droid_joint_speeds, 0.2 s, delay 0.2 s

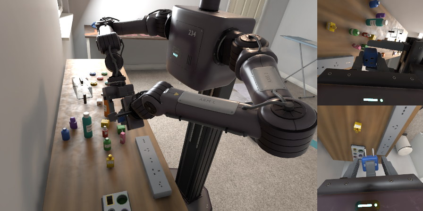R joints 72 46 -82 123 -62 -7 71, 380 -5 1024, 5 51 -86, -100 0 -5, 58. L joints 76 56 -96 124 -36 2 -30, 380 0 1023, 4 -73 -68, -4 -69 73, 31. Torso joints 821. Base. Camera 635 584 1480, -49 -70 -52, -85 52 11

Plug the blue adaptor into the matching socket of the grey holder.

[0.04, 0.06, 0.05, 0.06, -0.05, 0.06, 0.04, 0.47, 0.03, 0.06, 0.02, 0.05, -0.03, 0.03, 0.02, 1.00, 0.000, 0.000, 0.000, 0.00]
